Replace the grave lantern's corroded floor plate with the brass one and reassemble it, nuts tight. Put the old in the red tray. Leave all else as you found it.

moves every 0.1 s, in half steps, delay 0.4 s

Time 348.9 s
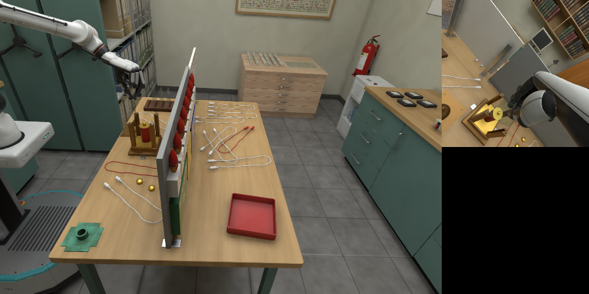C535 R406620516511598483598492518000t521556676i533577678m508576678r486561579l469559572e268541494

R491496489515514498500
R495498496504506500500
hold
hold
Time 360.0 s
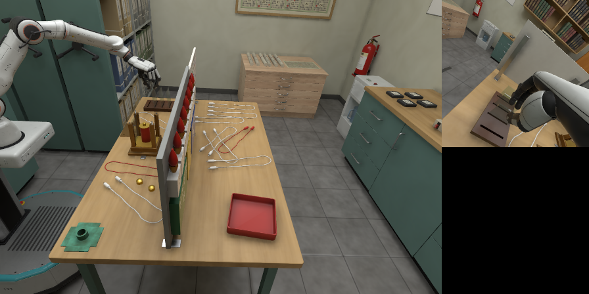C535 R401653623516599500599484499018t522547677i533586678m509586678r486557594l470556584e296565540

R501508497t500506500i500496500m500495500
R502504499i500496500m500495500
R503500498t500505500i500496500m500495500
R503498498t500505500i500496500m500495500
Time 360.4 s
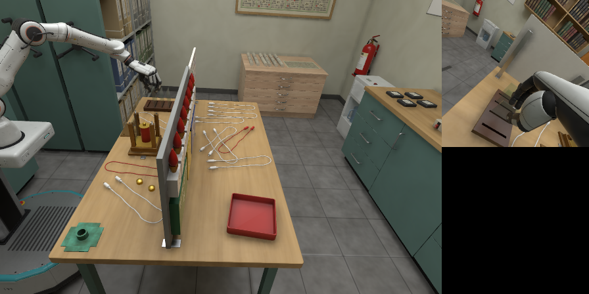C535 R401657623516599500599484499018t522547677i533586678m509586678r486557594l470556584e297566541

R503498498t500505500i500496500m500495500
R503498498t500505500i500495500m500495500
R503498498t500500499i500495500m500500499
R503498498t500503499i500497500m500498499
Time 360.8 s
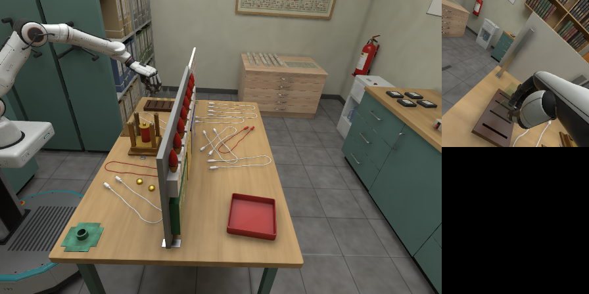C535 R402659623516599500599484499006t522553677i533581678m509579678r486557594l470556584e298567542

Rt500509497i499498499m500496498r500500499
R502498499t501515496i499497498m500493498r500500496l500500496
Rt501518494i498494497m499492496l501501496
Rm499491496r500500496
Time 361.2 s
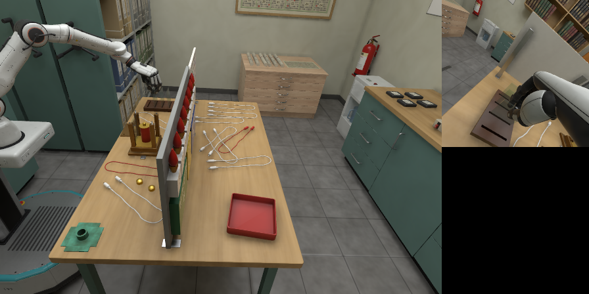C535 R403659623516599500599484499002t522554677i534577679m509577678r486557594l470556584e298568542

Rr500500496l501501497
Rr500500496l501501497
Rr500501496l500501497
Rr500501496l500501497
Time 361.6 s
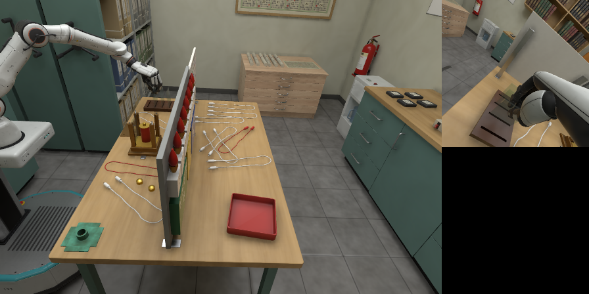C535 R404659623516599500599484499000t521557677i533577678m509577678r486557590l470557580e299568542

R498496497
R498492497i499493497r499501496l500501497
R499486498
R499476498
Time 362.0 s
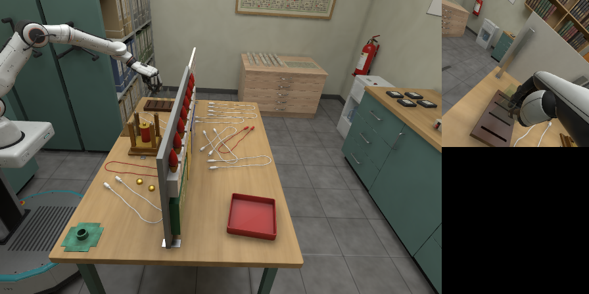C535 R404659623516599500599484499000t521557677i533577678m509577678r486557585l470558577e299568542

R499464498r500502498l500500498
R496440498
R493418500
R483404499r499502499
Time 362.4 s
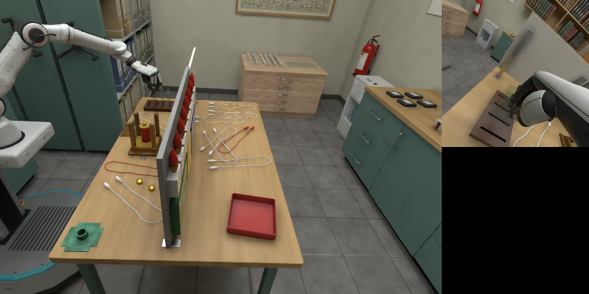C535 R404657623516599500599484499000t521557677i534577678m509577679r486558581l469559574e299568542

R474402495
R476412480501498502500
R487426456
R506444426502498503500
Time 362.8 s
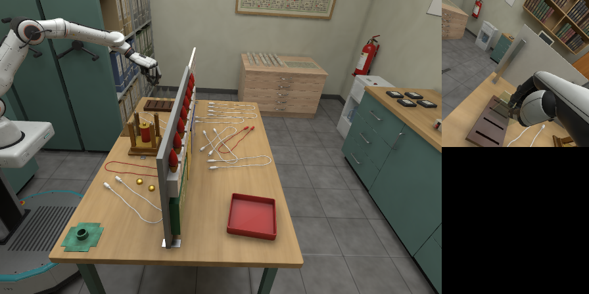C535 R403644623517599500599483499000t522557677i534577678m509577678r486560580l469559572e297565540

R517460410505498504500
R526468400505498504500
R525468396504496502500
R525466398504496502500
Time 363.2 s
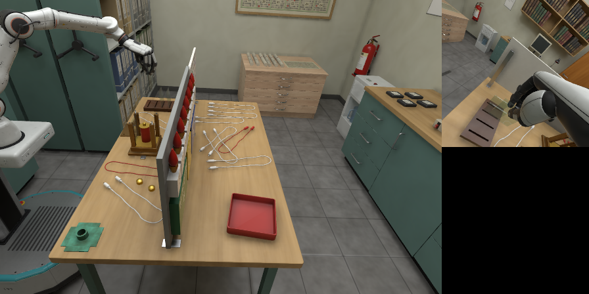C535 R400626617516599501599484500000t522557677i534577678m509577678r485561579l469559572e291558533

R525466398504498502500
R525466398504498502500
R525468398504496502500
R525466398504496502500
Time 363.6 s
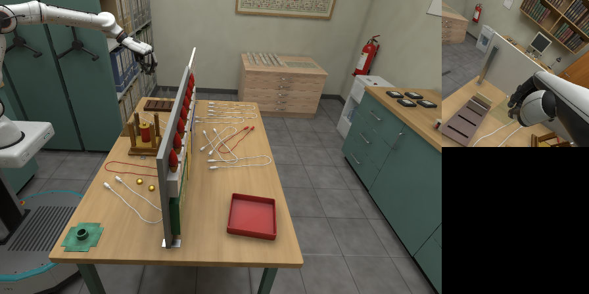C535 R405619596514599505599486503000t522557677i534577678m509577678r485561579l469559572e287550519

R525466398504498502500
R525466398504498502500
R522470402502498503500
R519474423
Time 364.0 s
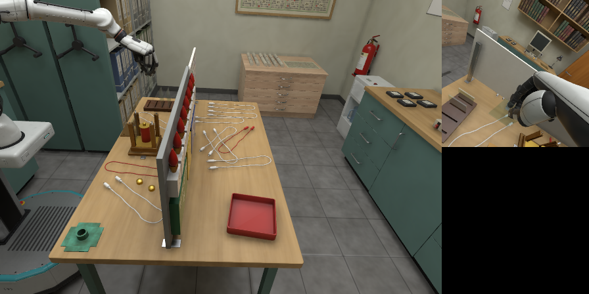C535 R411613574512599509599488505000t522557677i534577678m509577678r485561579l469559572e283546508

R510482452501500502500
R504492476
hold
R497498499
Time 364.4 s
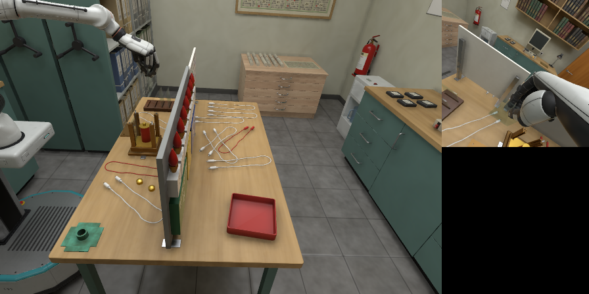C535 R416606553510599511599490507000t522557677i534577678m509577678r485561579l469559572e281544501

hold
hold
Rt502515495
hold
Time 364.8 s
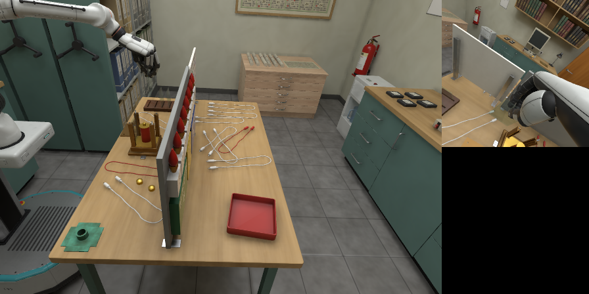C535 R417605549509599512599490507000t522557677i534577678m509577678r485561579l469559572e281544500

R496498498
hold
hold
hold
R501500483502498499500
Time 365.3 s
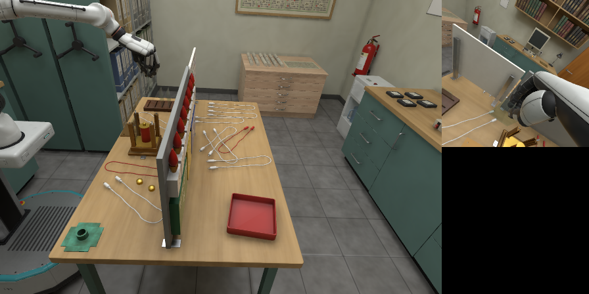C535 R417605549509599512599490507000t522557677i534577678m509576678r485561579l469559572e281544500

R507504465503496501500
R514508438504496500500
R519512416504496500500
R521514405505496501500
R521514405505496501500
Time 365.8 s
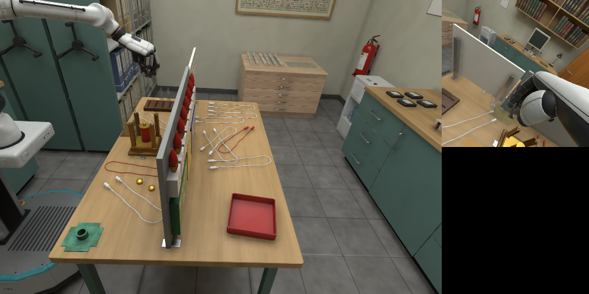C535 R417605548509599512599490508000t522557677i534577678m509576678r485561579l469559572e281544500

R522514402504496500500
R521516408504496500500
R517522424504496500500
R513526448
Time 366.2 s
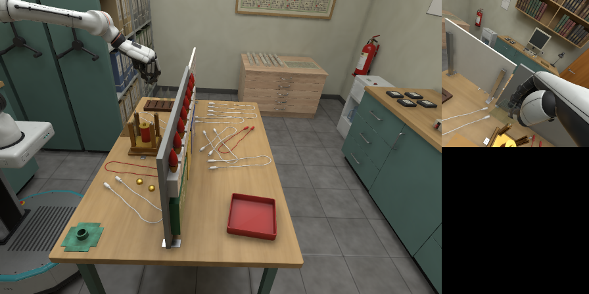C535 R421608532508599515599490511000t522557677i534577678m509576678r485561579l469559572e282544496

R506524471500500500500
R500518488
R498518497
R499520494
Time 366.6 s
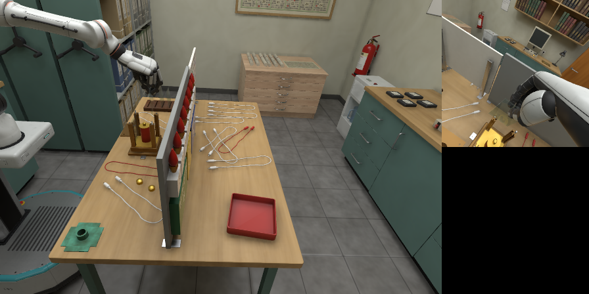C535 R426613513507598519598490514000t522557677i534577678m509576678r485561579l469559572e287545492

R501514486
R500504477
R493498481
R484500489
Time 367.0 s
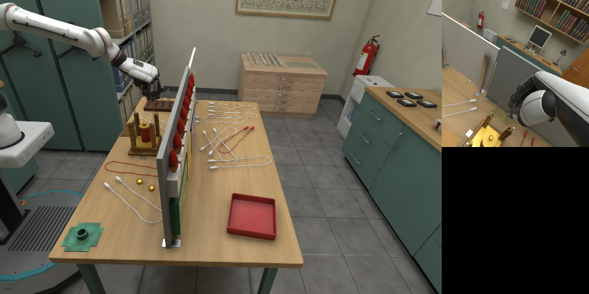C535 R428618509507598519598490515000t522557677i534577678m509576678r485561579l469559572e289546491

R481500495496504500500
R482500502493510500500
R490498511486516499500
R498498515477520500500
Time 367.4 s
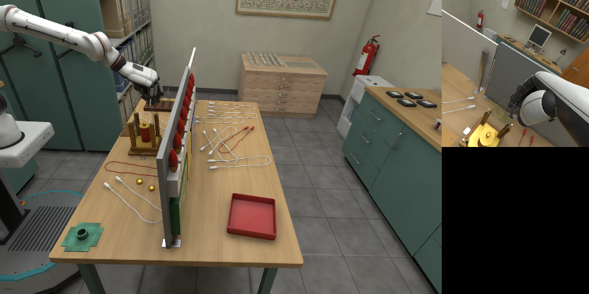C535 R427620506507598519598490515000t522557677i534577678m509577679r485561579l469559572e289546490

R503496520474522500500
R506494517474522500500
R506494510480516498500
hold
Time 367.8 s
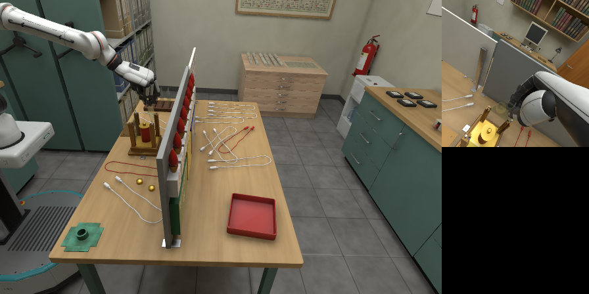C535 R425620506508599514599490508000t522557677i534577678m509577679r485561579l469559572e285545491

hold
R496496498498500501500
Rm499490495
R499498498
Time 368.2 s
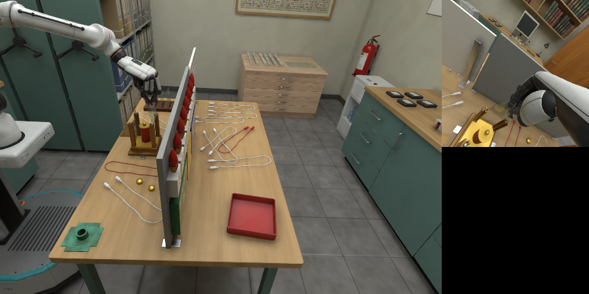C535 R426620508509599496599490494000t522557677i534577677m509577679r485561579l469559572e285545495

hold
hold
R496500498
R496502498
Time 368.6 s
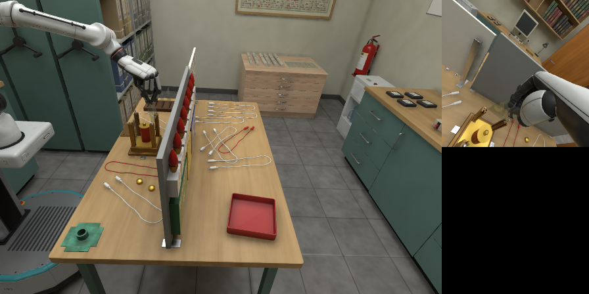C535 R426620508509599495599490494000t522557677i534577677m509577679r485561579l469559572e285545495

R496502498
R496502498
R497498499
R499496498
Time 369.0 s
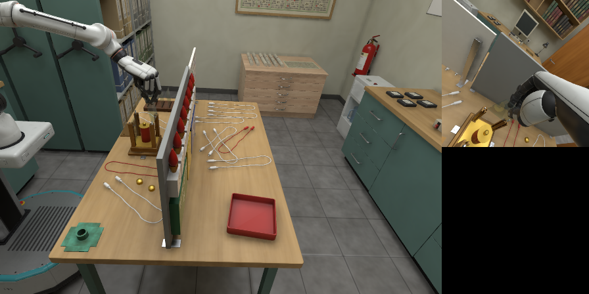C535 R426620508509599495599491494000t522557677i534577677m509577679r485561579l469559572e286545495

hold
hold
hold
hold
R496498500496496500500
